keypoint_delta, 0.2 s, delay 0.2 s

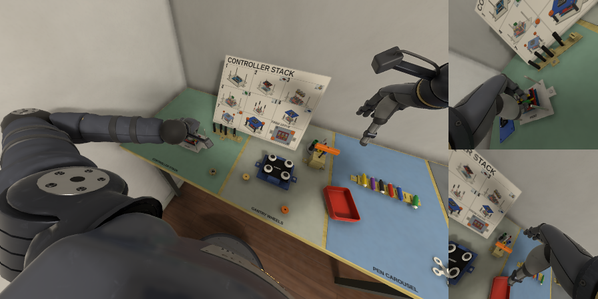R 356 268 277, 0 100 0, 45 0 89, 96, tips 15 -12 123, 21 106 124, 4 106 125, -13 107 122, -28 104 102. L -136 484 424, -20 96 19, -29 13 -95, 0, tips 12 -40 123, 16 -60 126, 7 -45 64, -10 -43 57, -22 -41 52. Head 27 53. Camera 1361, 0 80 60, 100 0 0

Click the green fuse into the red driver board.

R500500500 L500501501500499499500500499t503500502i500505500m499501510r500502509l501502507
